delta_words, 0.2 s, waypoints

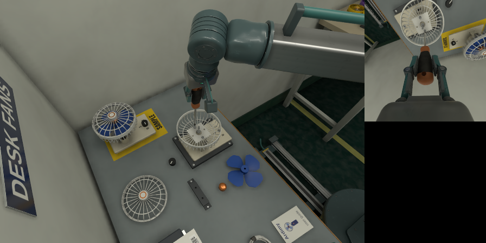R 22 454 409, -7 96 25, -97 -1 -24, 32. Base. Camera 1518, -3 82 57, 100 4 0

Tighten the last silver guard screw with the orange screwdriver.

R right 2 away 2 ccw 35 close 32 B500500500
